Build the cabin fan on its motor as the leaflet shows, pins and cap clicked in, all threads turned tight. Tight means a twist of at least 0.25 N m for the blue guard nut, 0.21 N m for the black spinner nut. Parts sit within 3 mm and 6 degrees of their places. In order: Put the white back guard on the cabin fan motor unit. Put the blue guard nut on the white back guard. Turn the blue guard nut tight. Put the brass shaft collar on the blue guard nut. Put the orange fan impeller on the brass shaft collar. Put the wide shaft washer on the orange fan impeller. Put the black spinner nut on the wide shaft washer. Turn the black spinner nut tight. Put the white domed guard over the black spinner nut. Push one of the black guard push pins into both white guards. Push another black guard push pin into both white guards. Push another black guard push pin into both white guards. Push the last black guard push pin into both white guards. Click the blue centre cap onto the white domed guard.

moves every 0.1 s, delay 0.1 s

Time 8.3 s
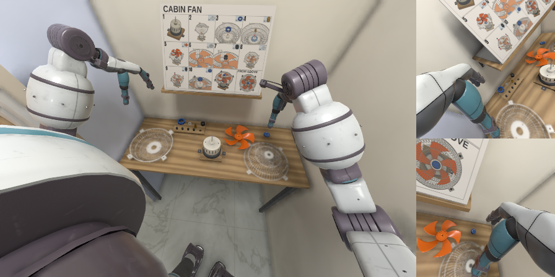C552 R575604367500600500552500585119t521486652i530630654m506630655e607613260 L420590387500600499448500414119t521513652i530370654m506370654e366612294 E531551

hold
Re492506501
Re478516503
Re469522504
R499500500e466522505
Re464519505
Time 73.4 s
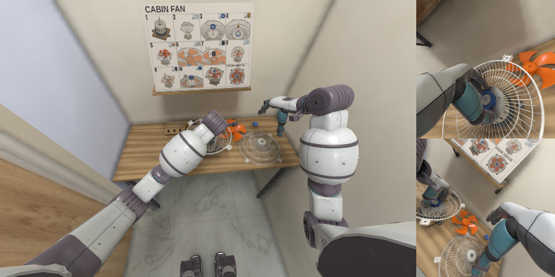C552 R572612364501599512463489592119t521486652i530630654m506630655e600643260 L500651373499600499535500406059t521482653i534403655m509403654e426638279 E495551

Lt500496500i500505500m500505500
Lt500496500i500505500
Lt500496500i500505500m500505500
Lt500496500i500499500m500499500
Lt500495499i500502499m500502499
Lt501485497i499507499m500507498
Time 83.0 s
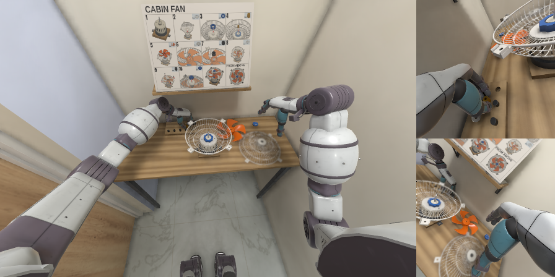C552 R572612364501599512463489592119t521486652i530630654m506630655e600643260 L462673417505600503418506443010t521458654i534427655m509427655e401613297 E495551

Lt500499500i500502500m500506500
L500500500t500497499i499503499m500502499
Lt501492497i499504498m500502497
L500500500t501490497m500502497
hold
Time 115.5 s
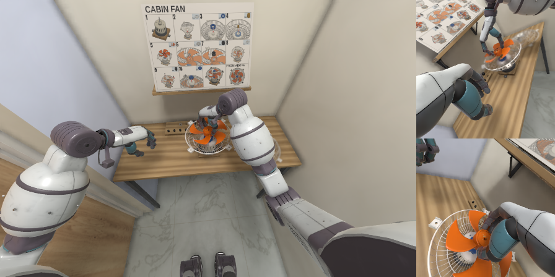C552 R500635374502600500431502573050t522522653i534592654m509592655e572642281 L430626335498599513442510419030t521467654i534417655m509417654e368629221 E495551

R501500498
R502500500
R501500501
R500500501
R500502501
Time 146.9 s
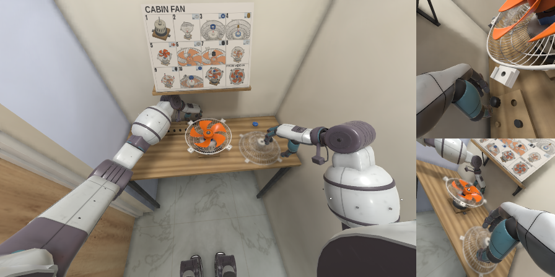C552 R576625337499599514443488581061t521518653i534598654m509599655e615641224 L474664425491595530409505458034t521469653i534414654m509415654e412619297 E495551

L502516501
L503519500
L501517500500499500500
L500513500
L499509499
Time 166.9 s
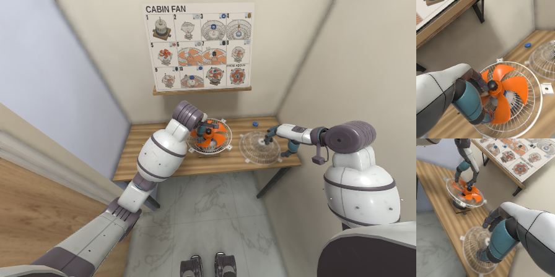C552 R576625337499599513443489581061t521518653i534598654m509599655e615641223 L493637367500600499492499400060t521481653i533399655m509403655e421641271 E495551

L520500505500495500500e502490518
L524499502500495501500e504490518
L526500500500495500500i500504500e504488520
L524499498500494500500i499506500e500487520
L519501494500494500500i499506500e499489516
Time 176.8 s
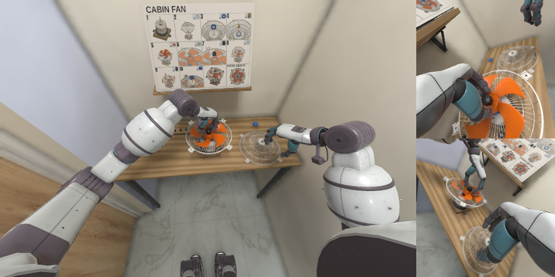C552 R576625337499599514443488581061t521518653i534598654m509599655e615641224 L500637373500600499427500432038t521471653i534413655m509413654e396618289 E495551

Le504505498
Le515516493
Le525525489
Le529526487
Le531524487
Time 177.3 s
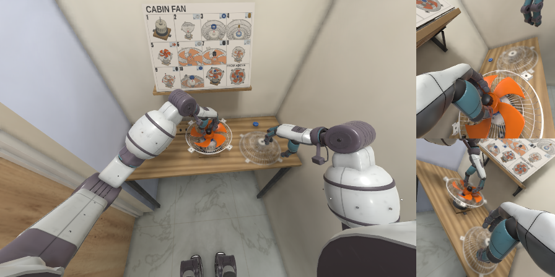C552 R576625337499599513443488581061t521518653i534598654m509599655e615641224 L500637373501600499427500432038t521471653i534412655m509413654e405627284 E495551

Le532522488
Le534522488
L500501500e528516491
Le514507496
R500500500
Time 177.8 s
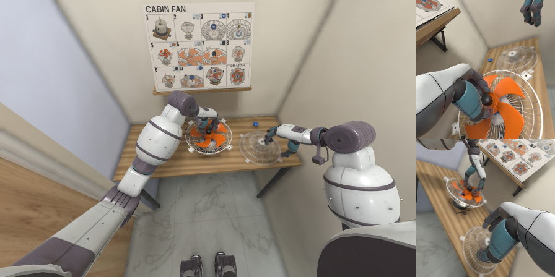C552 R575625337499599514443488581061t521518653i534598654m509599655e615641224 L500637373501600499427500432038t521471653i534412655m509413654e419636279 E495551

hold
hold
hold
R502506509499503500500 L501490499500500501500
R503513519498507500500 L499479498
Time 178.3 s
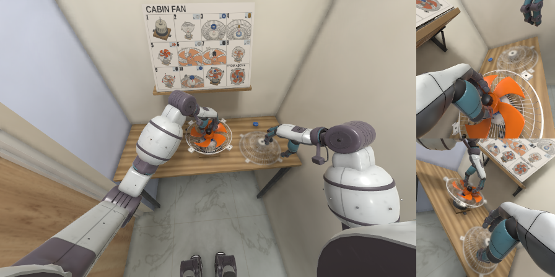C552 R576627340499599512446489583061t521518653i534598654m509599655e615641225 L500634373500600499427499432038t521471653i534412655m509413654e419635280 E495551

R504520529498511501500 L488473493501499500500
R505525537497514501500e482510519 L475476486502498500500
R506528541497516501500e478510524 L464483479502497500500
R506529543497516500500e478509525 L456491476502496499500
R506530543497517500500e477509526 L453497474502496500500
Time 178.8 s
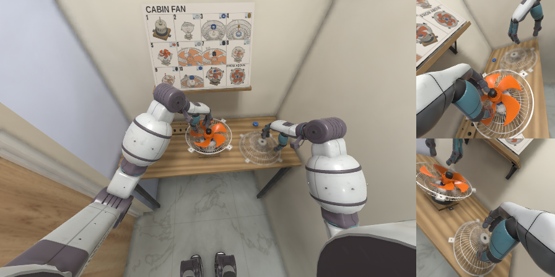C552 R580642361500600506470495595061t521518653i534598654m509599655e606645236 L483625364500600504430503428038t521471653i534412655m509413654e408635274 E495551

R507530543498517500500e477508527 L454499474502496500500
R506529540498515500500e478506524 L454501474502496500500
R505527534498513500500 L453502474502496501500
R503524520 L453501474502496501500e468499459
R501522506501503499500 L454502474502496500500e470499457
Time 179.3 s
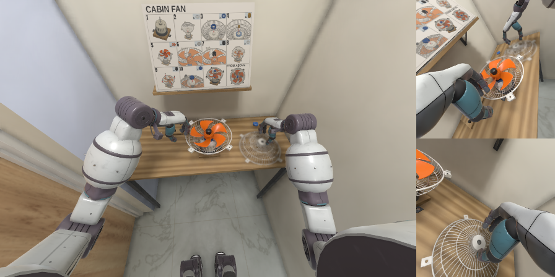C552 R582655376499600501491499600061t521518653i534598654m509599655e596648248 L460625351499600509435506424038t521471653i534412655m509413654e390637252 E495551

R500512500 L454501473502496500500e470496455
R500503499 L455501474502496501500e471493454
L457502476501497501500e475492455
L461502479501497500500e479492458
L470501484501497500500e484493467
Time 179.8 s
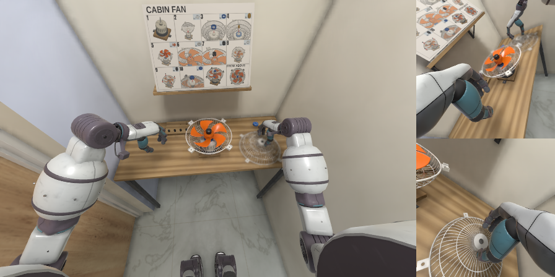C552 R582658377500600502492498600061t521518653i534598654m509599655e595649246 L437625338499599513441510420038t521471653i534412655m509413654e375634228 E495551

L480501488e489495478
L489501494500499501500
hold
hold
hold
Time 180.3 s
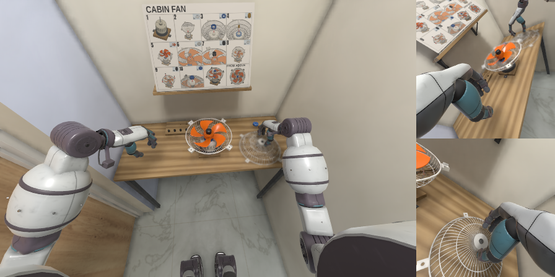C552 R582658376500600502492498600061t521518653i534598654m509599655e595649246 L431626334498599513442510419038t521471653i534412655m509413654e372632221 E495551

hold
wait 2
R500507500
R500513500
R500514500
R500511500
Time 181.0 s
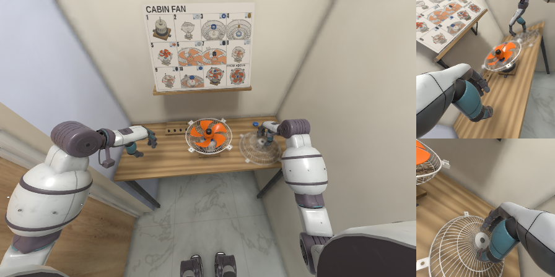C552 R582662376500600502492498600061t521518653i534598654m509599655e594649244 L431626334498599513442510419038t521471653i534412655m509413654e372632222 E495551

R500510500
R500507500
R500503500
hold
hold
hold
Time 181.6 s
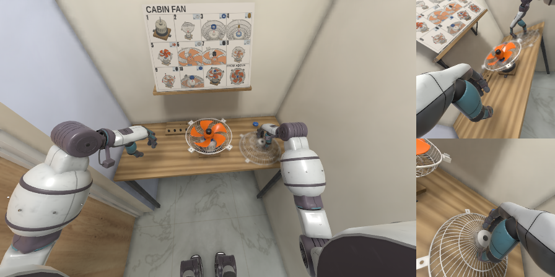C552 R582665376500600502492498600060t521518653i534598654m509599655e594650244 L431626334498599513442510419038t521471653i534412655m509413654e372632222 E495551

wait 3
Rt500503500i500497500m500496500
Rt500505500i500495500m500495500
Rm500495500
Rt500505500i500495500m501495500
Rt500505500i500495500m501495500
Rt500505500i500495500m500495500
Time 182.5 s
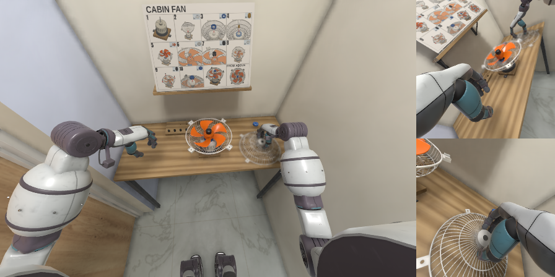C552 R582665376500600502492498600051t521520654i534591654m509591655e594650244 L431626335498599513442510419038t521471653i534412655m509413654e372632222 E495551

Rt500505500i500495500m500494500
Rt500506500i500495500m500499500
Rt500506499i499501500
Rt500507499
Rt500507500
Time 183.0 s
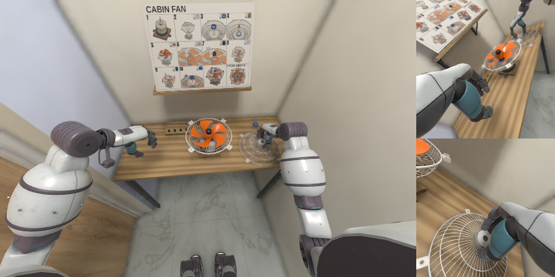C552 R582665376500600502492498600045t521525653i534589655m509589655e594650244 L431626335498599513442510419038t521471653i534412655m509413654e372632222 E495551

R500501500t500502500i500499500m500498500
R500498500t501507499i500495500m500495499
R500495501t501514497i500492498m499491497
R500492501t501518496i499491498m499490497
R500490500t501516496m499492497
R500488499t501513497i499494499m500493498
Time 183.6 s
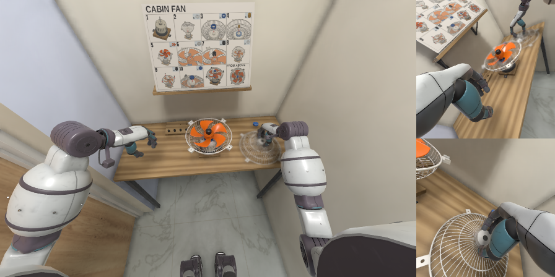C552 R582663376500600502492498600040t522527653i534588654m509588654e594649244 L431625334498599513442510419038t521471653i534412655m509413654e372632222 E495551

R500487500t501515497i499493499
R500491500t501517497i499492499m500492498
hold
hold
Ri499491498
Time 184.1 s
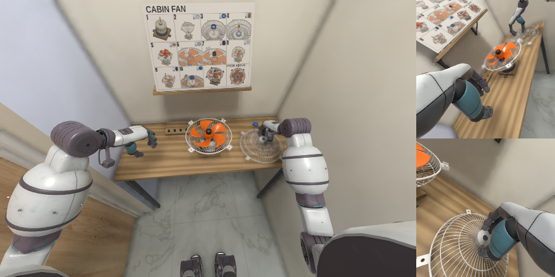C552 R582659376500600502492498600040t522527653i533588655m509588655e595649245 L431626334498599513442510419038t521471653i534412655m509413654e372632221 E495551

R500498500
R497489499500499500500
R494477499
R491465498499499501500
R488456497499499501500e500495521
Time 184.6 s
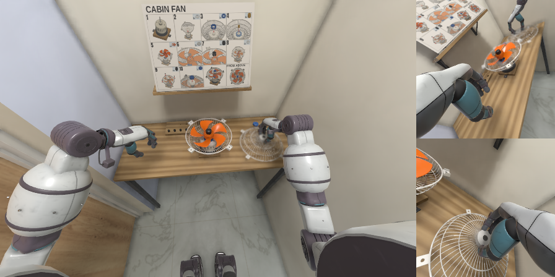C552 R580650376499600502491498600040t522527653i533588655m509587655e596648249 L431625334498599513442510419038t521471653i534412655m509413654e372632222 E495551

R484451497499499501500e498494526
R479451496499498501500e497493529
R472454496
R465459496500499501500
R458467496500498501500
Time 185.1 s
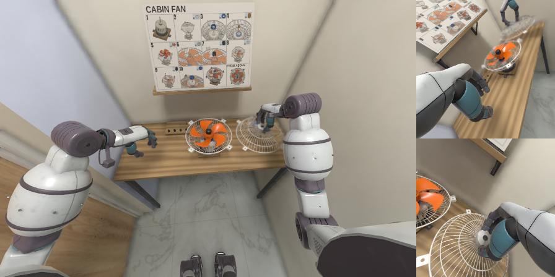C552 R567625374498600502489498599040t522527653i533588655m509587655e593644264 L431626335498599513442510419038t521471653i534412655m509413654e372632222 E495551

R453474496
R450480497499499501500
R448485497499499501500t500517496
R447490498500498501500
R445494498
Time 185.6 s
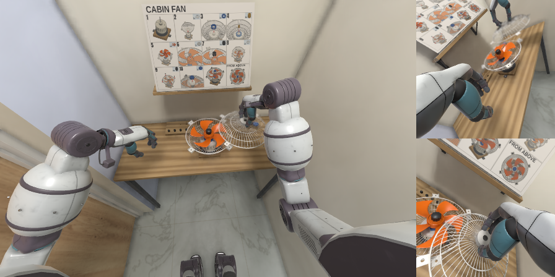C552 R540615372497600501486498599040t521527653i533588655m509588655e581643276 L431626334498599513442510419038t521471653i534412655m509413654e372632222 E495551

R445498498500498500500
R446501498e485496515
R446502500e491493517
R448505502500499500500e496490519
R455509504e493492515
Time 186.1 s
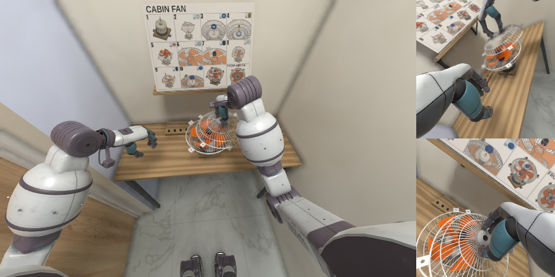C552 R510616372498600501484498599040t521527653i533587655m509588655e572640285 L431625334498599513442510419038t521471653i534412655m509413654e372632222 E495551

R466513505499499500500e488498506
R481518502e492504495
R494518501
R501513499
hold
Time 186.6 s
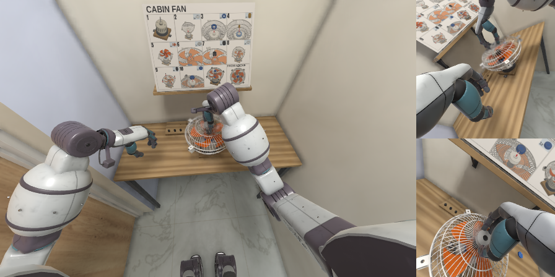C552 R500624373498600500483500599040t521527653i533587655m509588655e569641284 L431626334498599513442510419038t521471653i534412655m509413654e372632222 E495551

hold
hold
hold
hold
R501500500
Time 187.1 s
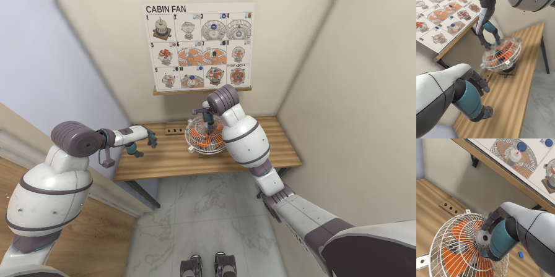C552 R500624373498600500483499599040t521527653i533587655m509588655e569641284 L431626335498599513442510419038t521471653i534412655m509413654e372632222 E495551

hold
hold
hold
R500503501501501500500
R500507501502502500500
hold
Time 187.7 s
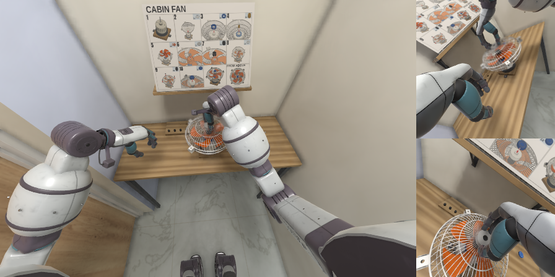C552 R501626373498600502485498599040t521527653i533587655m509588655e570642283 L431626334498599513442510419038t521471653i534412655m509413654e372632222 E495551

R500501500
hold
hold
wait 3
R500501500
R500503500500500499500
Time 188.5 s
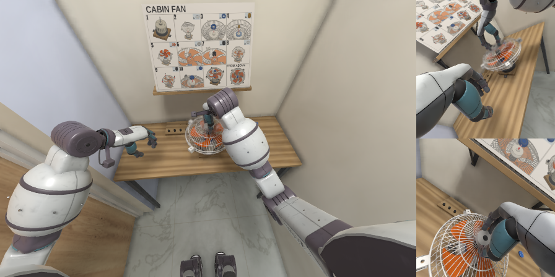C552 R501627374498600502485498599040t521527653i533587655m509588655e570642282 L431626335498599513442510419038t521471653i534412655m509413654e372632222 E495551

R500504500
R500503500
R500502500
R500502500
R500502500
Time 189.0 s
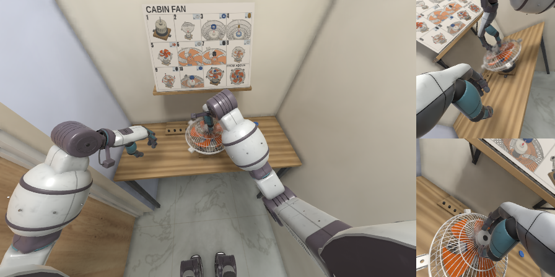C552 R501629374499600502484498599040t521527653i533587655m509588655e570643281 L431626335498599513442510419038t521471653i534412655m509413654e372632222 E495551

R500503500
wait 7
Lt500501500i499498500m500501500
Lt500510502i498488503m499509495
Lt500523502i495478502m498523475
Lt500536499i493466499m499531452
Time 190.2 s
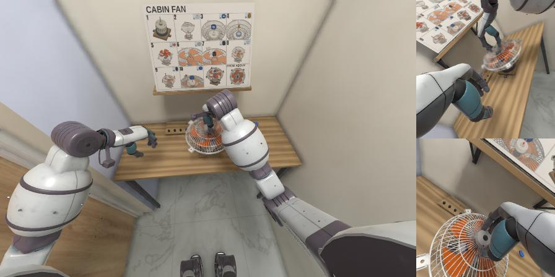C552 R501629374499600502484498599040t521527653i533587655m509588655e570643281 L431626335498599513442510419048t521481655i532400657m508424646e372632222 E495551

Lt501529498i491474497m501521450
Lt501521496i493482496m501507470
Lt500509498i495492497m501502489
Lm500501494
hold
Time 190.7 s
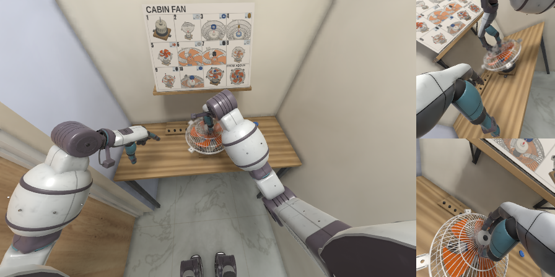C552 R501629374499600502484498599040t521527653i533587655m509588655e570643281 L431626335498599513442510419084t522513652i522371653m508446598e372632222 E495551

hold
hold
hold
Rt501511498i499494498m500494498 L500504507500497500500t500498500i500509502
Rt500503500i500498500m500498500 L500508515500492500500t500495501i500513502
Rt500499500i500501500m500501500 L500512522500488499500t500492501i500514501
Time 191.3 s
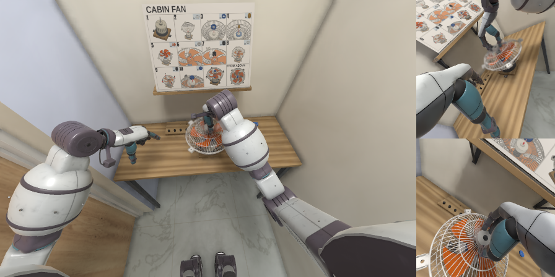C552 R501629374499600502485498599041t521527653i533588654m509588655e570643282 L431627338498599513447510416078t521511652i522378654m508446593e374634224 E495551

L501515527500485499500t500491501i500511500
Rt500499500i500501500m500501500 L501517531500483499500t500490500i500510500
R500501500t500499500i500501500m500501500 L500518532500482499500t500489500i500510499
R501492500t500496500i500503500m500503500 L500519533500481499500t500489500i500511493e532517519
R504484499500499500500t500492500i500508500m500508500 L500519533500481500500t500489500i501511487e534516520
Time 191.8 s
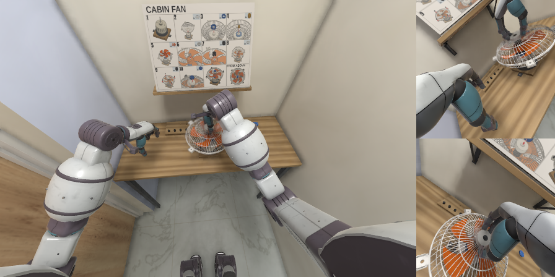C552 R501628373499600502485498599045t521525653i534590655m509590655e570642282 L431635352497599511472510404056t522497653i522395654m508446593e388642232 E495551

R519485493500496500500m500508499 L501518533500482500500t500490496i502510483
R535492486499492500500t500496500 L501518532500482500500t501489489i503509488
R547498481499490499500m500501500 L502519532500482500500t502490484i502509494
R551498481499490499500 L501518532501481500500t502492484i501509498
R551499481499491500500t501501500 L500518533501481500500t501492490
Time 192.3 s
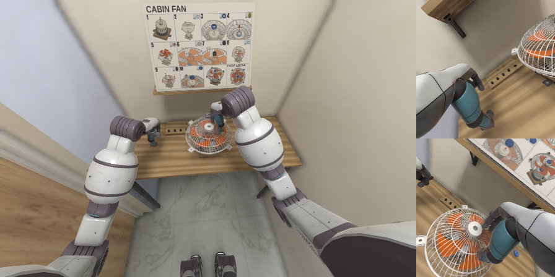C552 R519623366500600502471499596059t521518653i534597655m509597655e586641276 L431646371496600508510508401028t524478638i525413636m508446593e405647245 E495551

R550500480500493500500 L500519533500482500500t501491496i501505500
R551502480501498500500 L500519533500482500500t500490499i500504500
R551502480502503500500 L500519532501481500500
R551503479503508500500 L501519532501481500500t500497499e514494526
R550503479504512501500 L501518533500482500500t500499499e505489530
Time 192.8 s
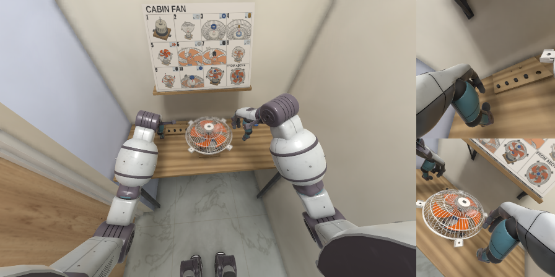C552 R544623356500600505469495595058t522519653i534597655m509597655e607641256 L431656387496600506540507409014t524467634i526419635m508446593e419647258 E495551

R546504480504513501500 L499518533500482500500t500498500e502486532
R542504482504511500500 L500519532500482499500t500501500i500501500m500500499e498484533
R533503487503509500500 L499519530500483499500t500498499i500503499m500500497e498483531
R523502491502507500500 L499519525500486500500t500500499i500500499m500499500e500484527
R511501495 L500519515501492500500t500498500i500499500m500500501e494489515
